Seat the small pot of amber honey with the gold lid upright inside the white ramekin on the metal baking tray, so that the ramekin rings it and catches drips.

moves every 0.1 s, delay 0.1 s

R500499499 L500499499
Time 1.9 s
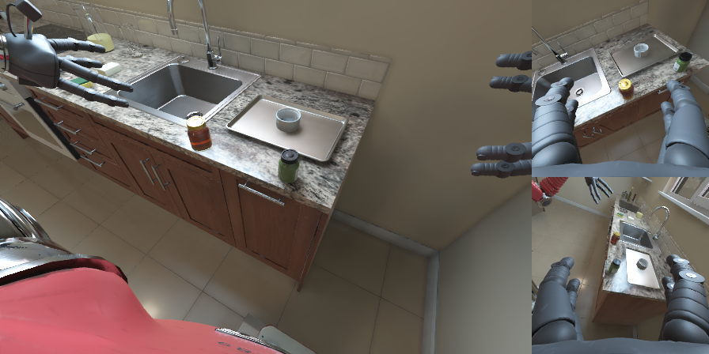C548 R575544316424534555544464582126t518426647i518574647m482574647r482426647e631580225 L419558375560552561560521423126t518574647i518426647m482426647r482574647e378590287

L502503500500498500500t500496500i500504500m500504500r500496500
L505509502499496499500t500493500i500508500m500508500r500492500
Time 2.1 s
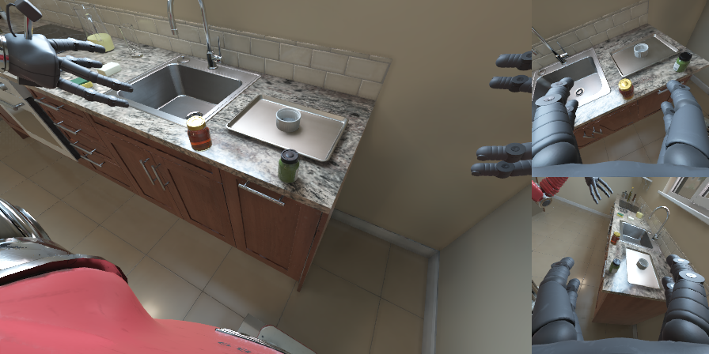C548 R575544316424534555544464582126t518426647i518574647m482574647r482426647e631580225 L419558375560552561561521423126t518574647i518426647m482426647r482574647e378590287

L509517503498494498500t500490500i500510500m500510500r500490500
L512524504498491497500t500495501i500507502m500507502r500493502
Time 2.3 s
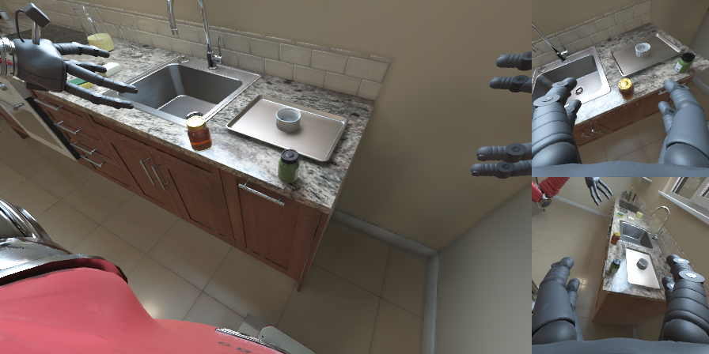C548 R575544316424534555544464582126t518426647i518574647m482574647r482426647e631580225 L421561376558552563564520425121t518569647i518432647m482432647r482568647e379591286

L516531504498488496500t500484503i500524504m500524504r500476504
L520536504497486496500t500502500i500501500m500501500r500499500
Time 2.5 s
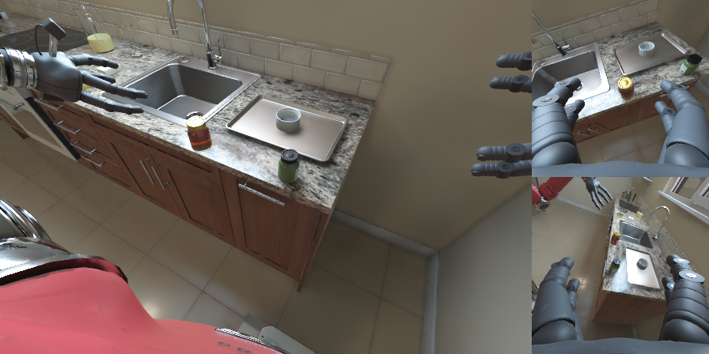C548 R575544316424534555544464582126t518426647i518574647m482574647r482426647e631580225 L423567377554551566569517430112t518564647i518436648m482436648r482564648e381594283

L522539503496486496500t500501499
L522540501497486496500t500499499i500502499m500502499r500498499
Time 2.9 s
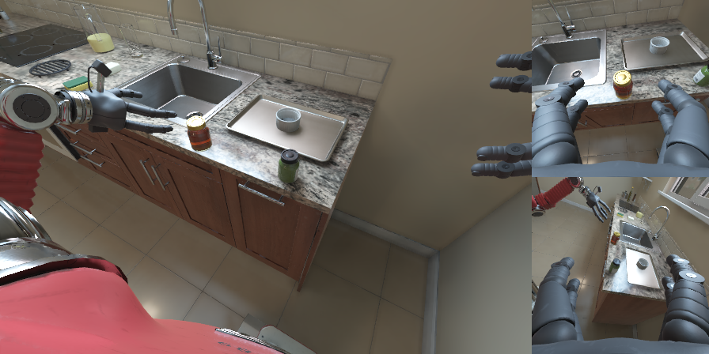C548 R575544316424534555544464582126t518426647i518574647m482574647r482426647e631580225 L433584379542552574584509446100t518560648i518443648m482443648r482557648e388604275

L518533507497487496500t500507499i500488498m500488498r500512498
L515527513497489497500
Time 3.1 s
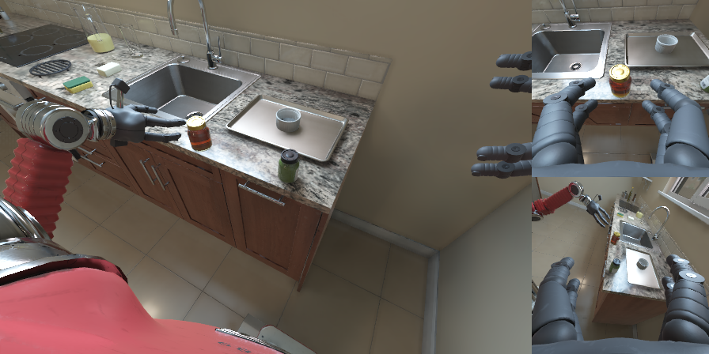C548 R575544316424534555544464582126t518426647i518574647m482574647r482426647e631580225 L437593379537552577589505455084t518553648i518453649m482453649r482547649e393609272

L510519514497491498500
L506512512498493498500t500502499i500496499m500496499r500504499
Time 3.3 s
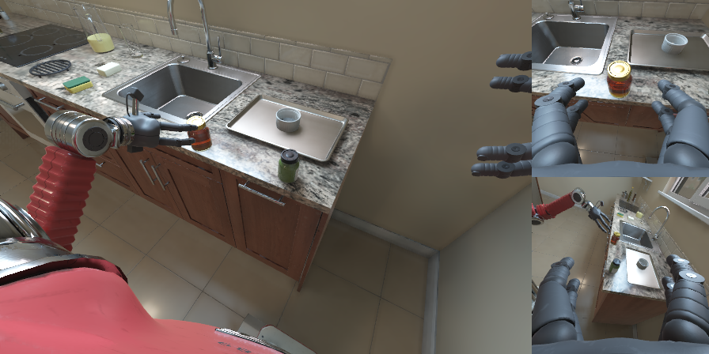C548 R575544316424534555544464582126t518426647i518574647m482574647r482426647e631580225 L440598383532553578592502461107t518562647i518439647m482439647r482561647e398613272

L503506507
hold
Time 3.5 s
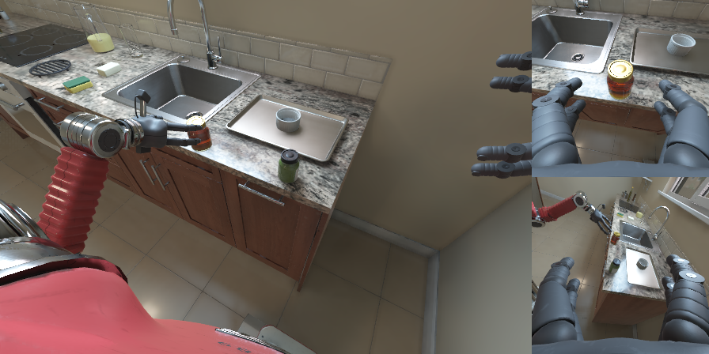C548 R575544316424534555544464582126t518426647i518574647m482574647r482426647e631580225 L441601385529554579594500466109t518563647i518437647m482437647r482563647e401615274

hold
hold
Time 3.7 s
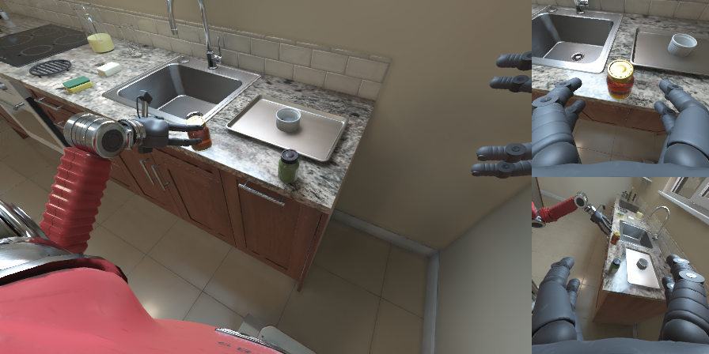C548 R575544316424534555544464582126t518426647i518574647m482574647r482426647e631580225 L441601385529554579594500466110t518563647i518437647m482437647r482563647e402615275

L500498499500499500500
L500499501t500495500i500501500m500501500r500499500
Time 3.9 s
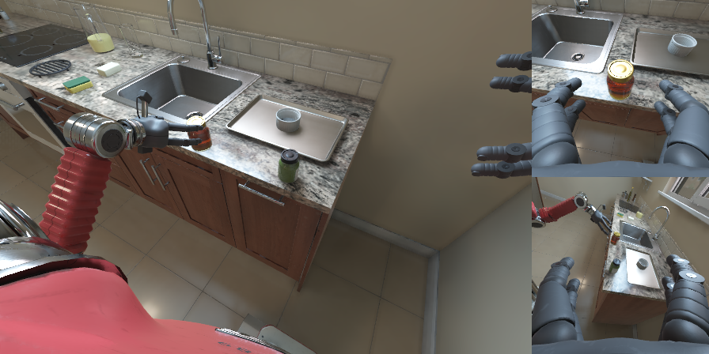C548 R575544316424534555544464582126t518426647i518574647m482574647r482426647e631580225 L441601385529554579594500466110t518563647i518437647m482437647r482563647e402615275

L502503506500500500500t500491500i500505500m500505500r500495500
L504508512t500489500i500508500m500508500r500492500
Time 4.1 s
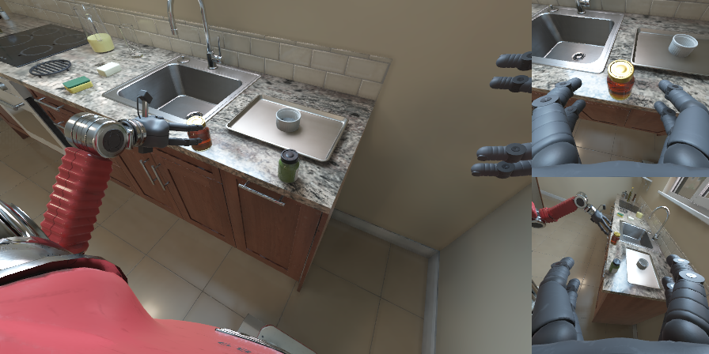C548 R575544316424534555544464582126t518426647i518574647m482574647r482426647e631580225 L441601386528554579594500467107t518560647i518438647m482438647r482562647e402615275

L506512517t500491500i500510500m500510500r500490500
L508514521t500494500i500511500m500511500r500489500
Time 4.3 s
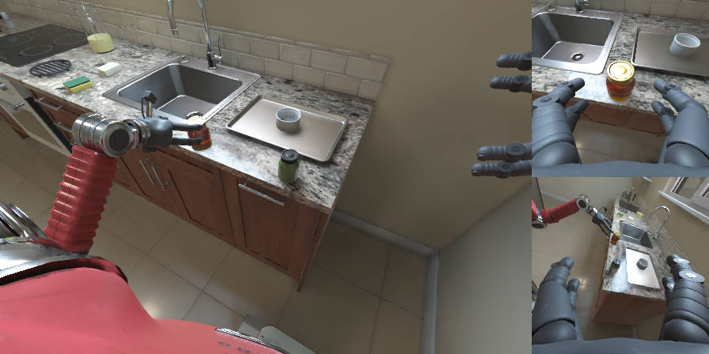C548 R575544316424534555544464582126t518426647i518574647m482574647r482426647e631580225 L442603389528554579594500466094t518553647i518443647m482443647r482557647e403616276

L509515523t500496500i500504500m500504500r500496500
L508515523i500504500m500504500r500496500
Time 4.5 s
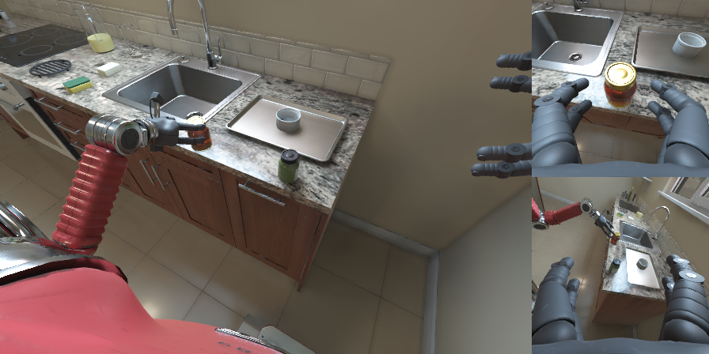C548 R575544316424534555544464582126t518426647i518574647m482574647r482426647e631580225 L444607394528554579594500466084t518550647i518449647m482449647r482551647e405616279

L507513520t500503500i500506500m500506500r500494500
L505509515t500491500i500524498m500524498r500476498
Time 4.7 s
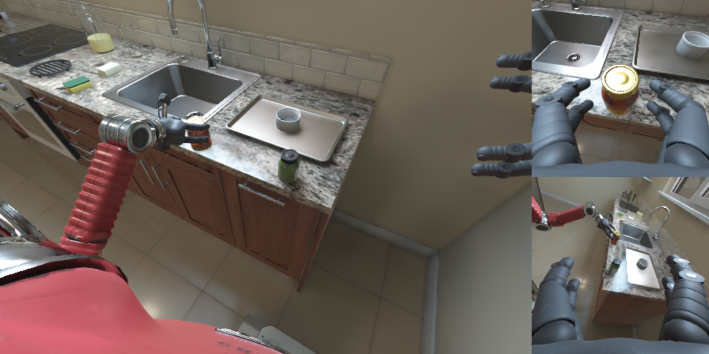C548 R575544316424534555544464582126t518426647i518574647m482574647r482426647e631580225 L446610399528554579594500466082t518548647i518450647m482450647r482550647e407617282

L503506510t500501500i500501500m500501500r500499500
L502503506t500500499i500497500m500497500r500503500
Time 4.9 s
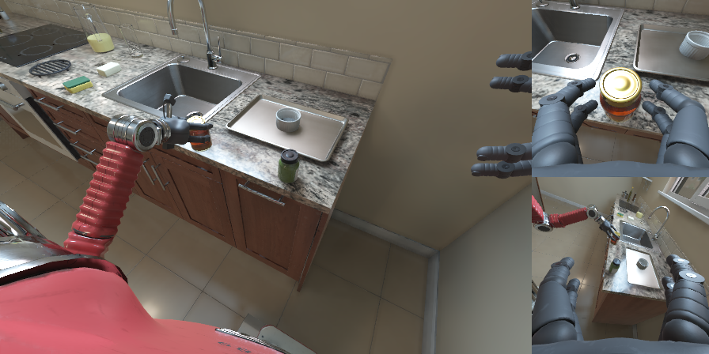C548 R575544316424534555544464582126t518426647i518574647m482574647r482426647e631580225 L447612402528554579594500466068t518546647i518462646m482462646r482538646e409617285

Lt500503500i500489500m500489500r500511500
Lr500505500
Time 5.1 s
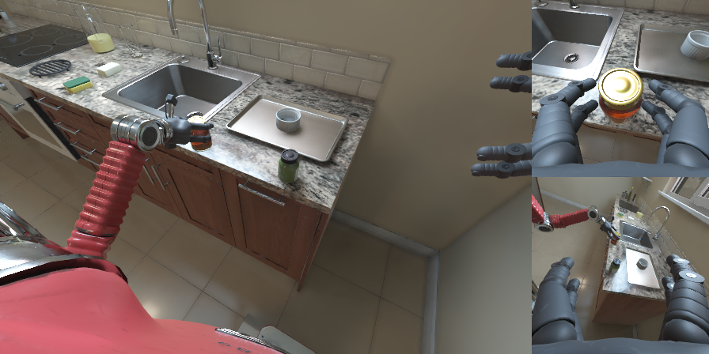C548 R575544316424534555544464582126t518426647i518574647m482574647r482426647e631580225 L447613403528554579594500466076t518548646i518456647m482456647r482544647e409617286

Lm500498500
L499499499
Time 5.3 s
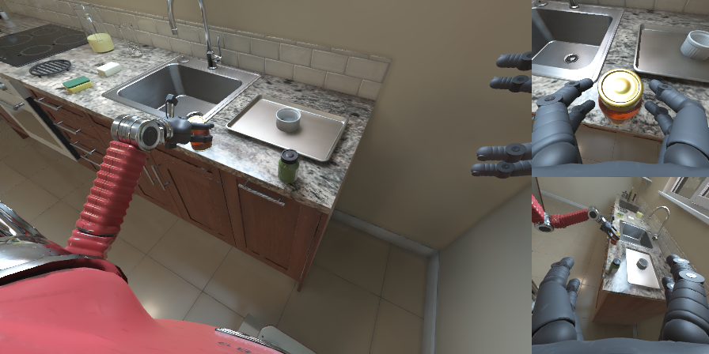C548 R575544316424534555544464582126t518426647i518574647m482574647r482426647e631580225 L447613403528554579594500466079t518548647i518453646m482452646r482547647e410617286

hold
hold
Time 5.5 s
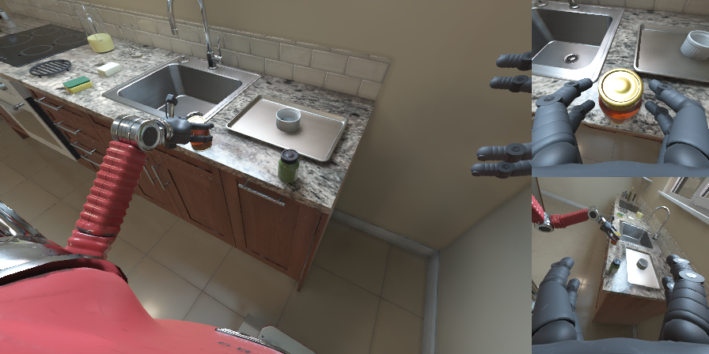C548 R575544316424534555544464582126t518426647i518574647m482574647r482426647e631580225 L447613403528554579594500466079t518548647i518453646m482452647r482548647e410617286

L500498499
hold
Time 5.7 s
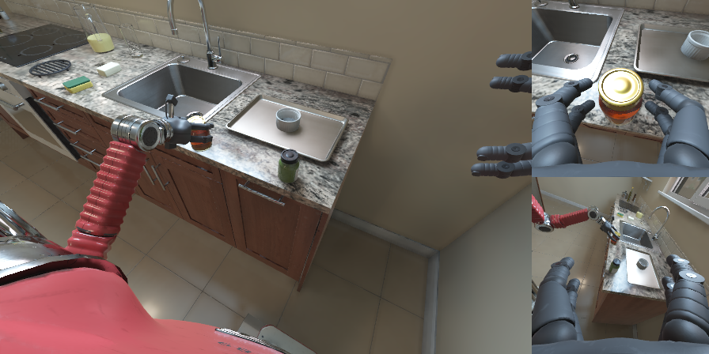C548 R575544316424534555544464582126t518426647i518574647m482574647r482426647e631580225 L447613403528554579594500466079t518548647i518453646m482453647r482548647e409617286

hold
Li500501500
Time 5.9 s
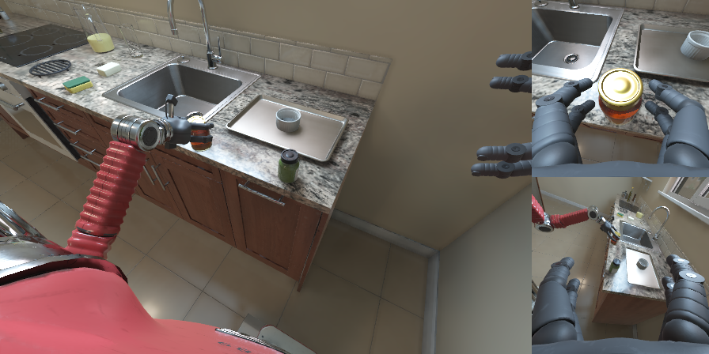C548 R575544316424534555544464582126t518426647i518574647m482574647r482426647e631580225 L447613403528554579594500466079t518548647i518453646m482453647r482548647e410617286

Lt500496500i500504500m500504500r500497500
Lt500492500i500508500m500507500r500493500
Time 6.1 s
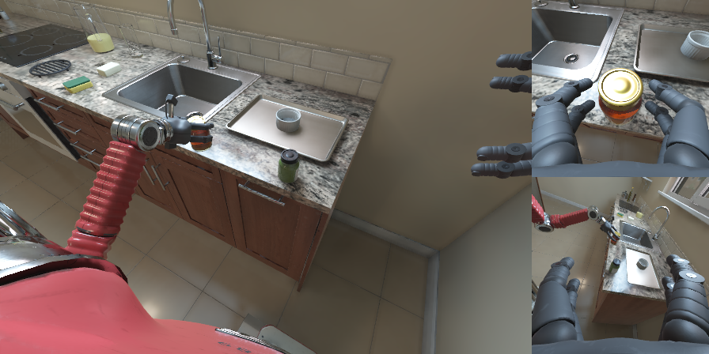C548 R575544316424534555544464582126t518426647i518574647m482574647r482426647e631580225 L447613403528554579594500466079t518548647i518453646m482453647r482548647e410617286

Lt500490500i500510500m500510500r500490500
Lt500490500i500512500m500511500r500489500
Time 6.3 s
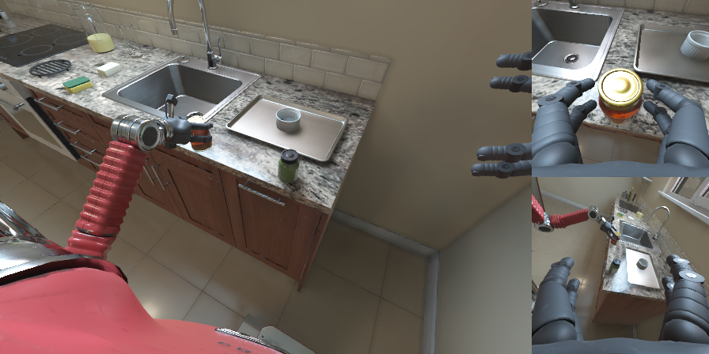C548 R575544316424534555544464582126t518426647i518574647m482574647r482426647e631580225 L447613403528554579594500466069t518542647i518457646m482457647r482544647e410617286

Lt500490500i500512500m500512500r500488500
Lt500500499i500501500m500502500r500498500
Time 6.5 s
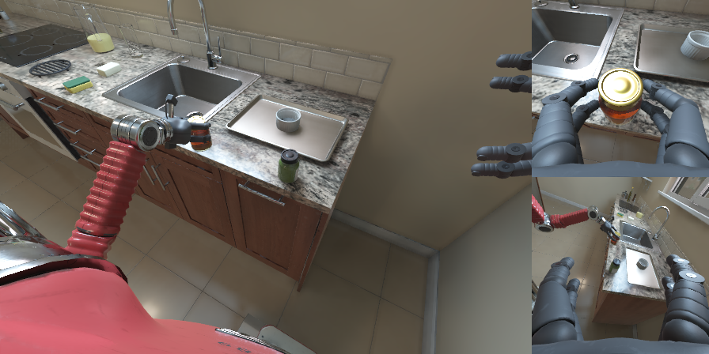C548 R575544316424534555544464582126t518426647i518574647m482574647r482426647e631580225 L447613403528554579594500466056t518536647i518464646m482461647r482539647e410617286

Lt500496499i500507499m500510499r500490499
Lt500489497i500518496m500521496r500479496
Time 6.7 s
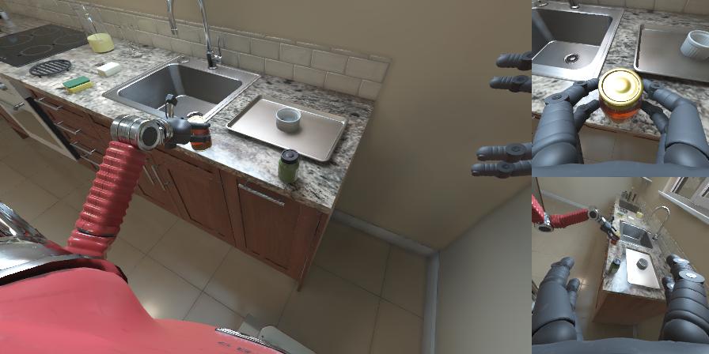C548 R575544316424534555544464582126t518426647i518574647m482574647r482426647e631580225 L447613403528554579594500466056t518536647i518464647m482461647r482539647e410617286

Lt500482496i500526493m500529493r500471493
hold
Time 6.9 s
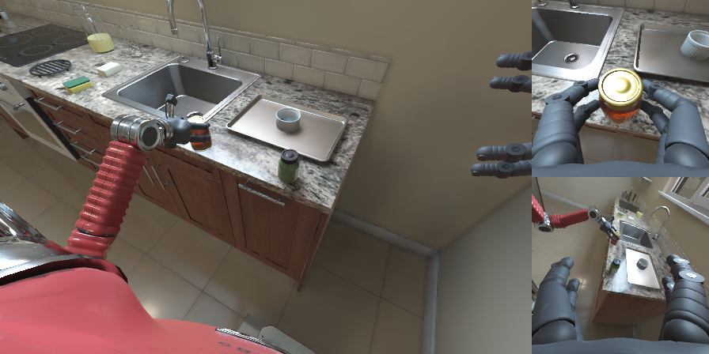C548 R575544316424534555544464582126t518426647i518574647m482574647r482426647e631580225 L447613403528554579594500466052t518534646i518466646m482462647r482538647e409617286

L500495499t500484496r500472493
L499491499e495497503
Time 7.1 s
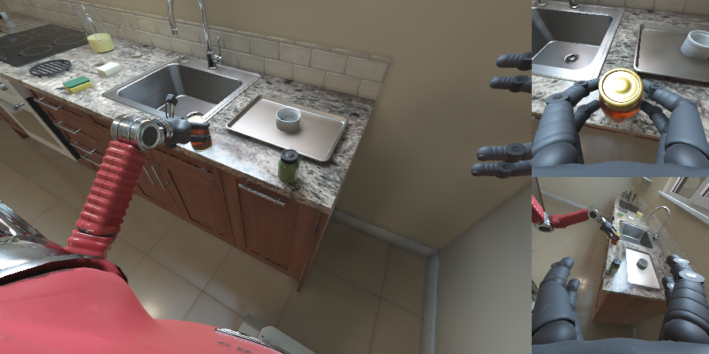C548 R575544316424534555544464582126t518426647i518574647m482574647r482426647e631580225 L447613403528554579594500466051t518534646i518467646m482462647r482538647e409617286

L500482500
L501473500
